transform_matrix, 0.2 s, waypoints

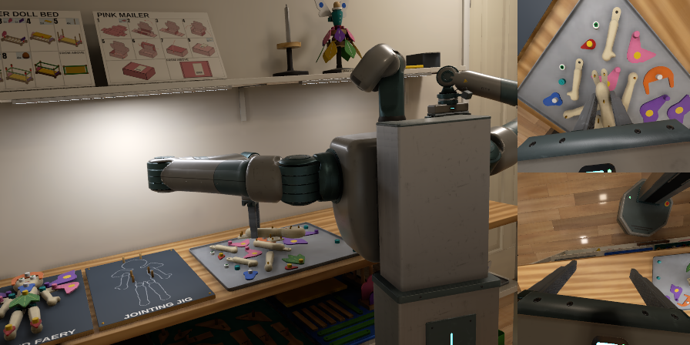R 419 -405 1111, 0 0 -100, 0 100 0, 128. L 537 281 870, 0 0 -100, 91 -41 0, 30. Base. Camera -920 519 1356, 97 -18 -18, -19 -98 -8
right matrix: -1.000 0.000 -0.002 0.419 0.000 1.000 0.002 -0.405 0.002 0.002 -1.000 1.111; gripper: 0.128
left matrix: 0.412 0.911 0.002 0.537 0.911 -0.412 -0.003 0.281 -0.002 0.003 -1.000 0.870; gripper: 0.030
base: 0.000 0.000 0.000

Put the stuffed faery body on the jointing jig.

left matrix: -0.020 1.000 0.002 0.523 1.000 0.020 -0.001 0.361 -0.002 0.002 -1.000 0.871; gripper: 0.025
